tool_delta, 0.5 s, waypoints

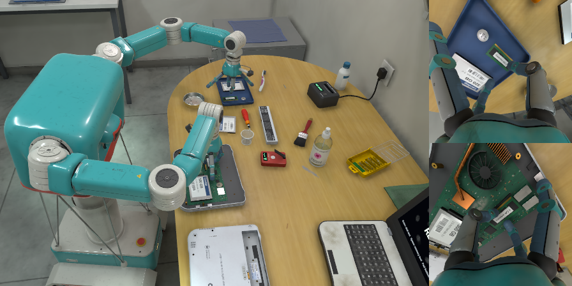R 6 892 832, 0 100 1, 99 0 16, 17, tips 0 -13 123, 76 0 122, 0 17 123, -76 0 122. L 92 868 1245, -3 100 -3, 16 -2 -99, 36, tips 0 25 123, 97 0 108, 0 -24 123, -96 0 109. Base. Camera 1674, 2 69 72, 100 -3 0

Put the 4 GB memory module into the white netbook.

R500500500500500500517t500489500i521500487m500506501r482500489 L500500500500500500501t500501500i500500500m500501499r501500500 B500500500
